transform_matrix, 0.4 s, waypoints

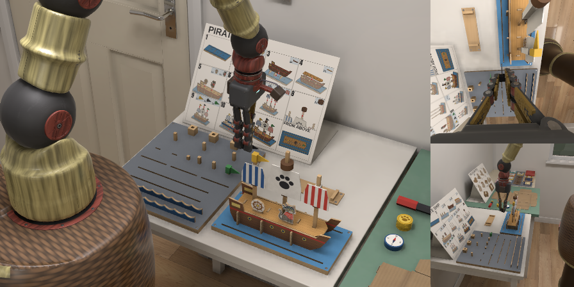R 575 -13 178, 0 2 -100, -98 -20 0, 13. Base. Camera -508 -922 1207, 59 55 -59, 67 -74 -2
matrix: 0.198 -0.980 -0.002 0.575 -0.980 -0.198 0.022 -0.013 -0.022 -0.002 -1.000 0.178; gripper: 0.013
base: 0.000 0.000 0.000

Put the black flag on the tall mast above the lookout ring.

matrix: 0.199 -0.980 -0.009 0.553 -0.980 -0.199 0.009 -0.113 -0.011 0.007 -1.000 0.259; gripper: 0.009
